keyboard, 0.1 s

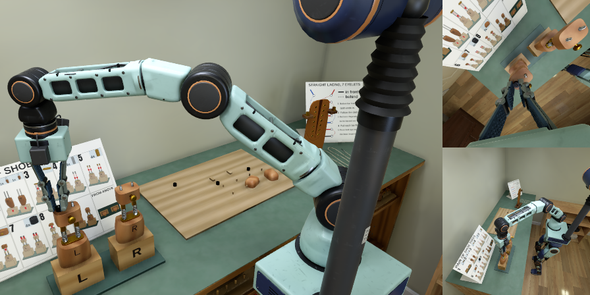R -370 522 692, 0 100 -1, 99 0 17, 14. Base. Camera 811, 1 47 88, 100 -3 0

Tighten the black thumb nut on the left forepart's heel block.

> e12 x2
